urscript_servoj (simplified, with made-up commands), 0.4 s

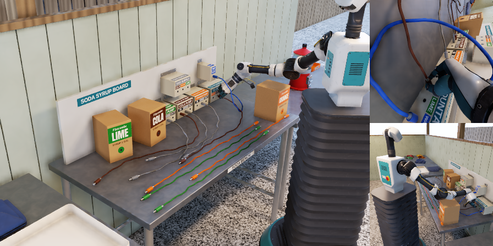R joints 24 44 53 69 -50 -108, 508 -605 60, 44 -47 -77, 57 81 -17, 3, tips 16 34 124, 17 59 126, 7 45 62, -10 43 56, -22 42 51. Torso joints 433. Base. Camera 652 1802 1053, 3 -90 -44, -100 -4 1
servoj([0.4157, 0.7605, 0.9229, 1.2114, -0.8779, -1.8883])
rq_move(247)
set_thumb([0.016, 0.034, 0.124])
set_index([0.017, 0.059, 0.126])
set_middle([0.007, 0.045, 0.062])
set_ring([-0.010, 0.043, 0.056])
set_little([-0.022, 0.042, 0.051])
set_torso([0.433])
set_base([0.000, 0.000, 0.0000])

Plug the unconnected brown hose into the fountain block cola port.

servoj([0.5095, 0.7476, 0.8029, 1.2219, -0.9129, -2.0008])
rq_move(255)
set_thumb([0.017, 0.062, 0.112])
set_index([0.021, 0.031, 0.113])
set_middle([0.007, 0.045, 0.063])
set_ring([-0.010, 0.044, 0.055])
set_little([-0.021, 0.041, 0.052])
set_base([0.000, 0.000, 0.0002])
